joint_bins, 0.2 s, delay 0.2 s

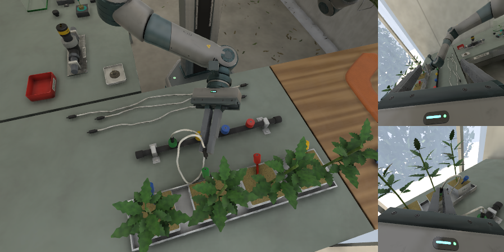R joints 81 38 -102 91 7 -82 -52, 849 -365 159, 82 -50 -28, -57 -73 -37, 10. L joints 45 26 -16 115 -80 74 -43, 564 41 355, 6 -98 -19, -95 0 -31, 128. Torso joints 733. Camera 1051 -488 676, -47 17 -87, 33 94 1

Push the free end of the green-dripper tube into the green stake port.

128 128 128 128 128 128 128 1 128 128 128 128 128 128 128 255 128
